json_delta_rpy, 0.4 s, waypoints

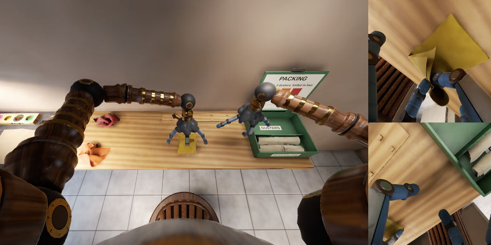R 550 -347 160, 0 0 -100, -100 -3 0, 62, tips 0 -41 179, 146 0 157, 0 41 179, -146 0 157. L 490 -19 78, -33 0 -94, 94 0 -33, 0, tips 0 11 177, 116 0 177, 0 -8 176, -115 0 177. Base. Head 0 56. Camera 108 -3 871, 56 0 -83, 0 -100 0

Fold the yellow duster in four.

{"right": {"position": {"x": 0.2, "y": 0.1, "z": -0.1}, "rotation": {"roll": 0.2, "pitch": 0.0, "yaw": 0.4}, "thumb": {"thumb_x": 0.0, "thumb_y": -0.1, "thumb_z": 0.0}, "index": {"index_x": -0.2, "index_y": 0.0, "index_z": -0.1}, "middle": {"middle_x": 0.0, "middle_y": 0.1, "middle_z": 0.0}, "ring": {"ring_x": 1.0, "ring_y": 0.0, "ring_z": 0.4}}, "left": {"position": {"x": 34.2, "y": -1.2, "z": -14.3}, "rotation": {"roll": 0.1, "pitch": 6.0, "yaw": 0.0}, "thumb": {"thumb_x": 0.0, "thumb_y": -16.8, "thumb_z": -10.9}, "index": {"index_x": 0.4, "index_y": 0.0, "index_z": -0.3}, "middle": {"middle_x": 0.0, "middle_y": 24.1, "middle_z": -17.1}, "ring": {"ring_x": 0.1, "ring_y": 0.0, "ring_z": 0.1}}, "base": {"forward": 0.0, "left": 0.2, "turn_left": 0.0}}
